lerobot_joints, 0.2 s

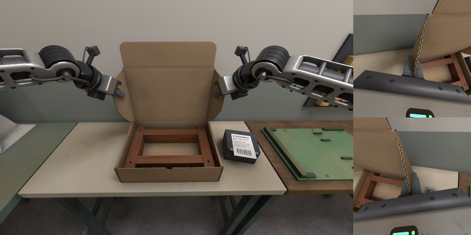R joints 89 47 -82 101 -115 59 37, 588 -153 1106, 66 27 -70, 39 -92 0, 3. L joints 111 53 -111 102 -104 45 36, 585 205 1107, 67 -25 -70, -36 -93 -1, 3. Torso joints 461. Base. Head 0 37. Camera 127 0 1348, 80 0 -60, 0 -100 0
{"right_j1.pos": 89.0, "right_j2.pos": 47.3, "right_j3.pos": -81.6, "right_j4.pos": 101.1, "right_j5.pos": -114.9, "right_j6.pos": 59.3, "right_j7.pos": 36.5, "right_grip.pos": 3, "left_j1.pos": 111.3, "left_j2.pos": 53.3, "left_j3.pos": -110.5, "left_j4.pos": 101.9, "left_j5.pos": -103.6, "left_j6.pos": 44.7, "left_j7.pos": 36.2, "left_grip.pos": 3, "t1.pos": 460.9, "forward.pos": 0.0, "left.pos": 0.0, "turn_left.pos": 0.0, "pan.pos": 0.0, "tilt.pos": 37.2}

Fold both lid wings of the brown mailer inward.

{"right_j1.pos": 90.2, "right_j2.pos": 42.2, "right_j3.pos": -82.8, "right_j4.pos": 102.6, "right_j5.pos": -124.1, "right_j6.pos": 68.9, "right_j7.pos": 55.0, "right_grip.pos": 3, "left_j1.pos": 112.3, "left_j2.pos": 48.4, "left_j3.pos": -111.0, "left_j4.pos": 104.7, "left_j5.pos": -114.5, "left_j6.pos": 53.7, "left_j7.pos": 59.0, "left_grip.pos": 3, "t1.pos": 460.5, "forward.pos": -0.2, "left.pos": 0.0, "turn_left.pos": 0.0, "pan.pos": -0.1, "tilt.pos": 37.2}
